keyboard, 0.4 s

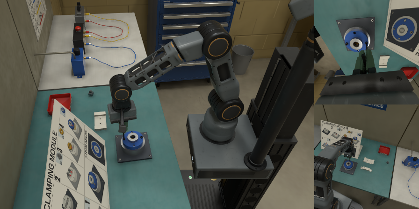R -98 761 692, 0 100 0, -96 0 -30, 5. Base. Camera 903, 3 68 73, 100 -4 0

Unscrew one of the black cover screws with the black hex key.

> f3 e43 x5
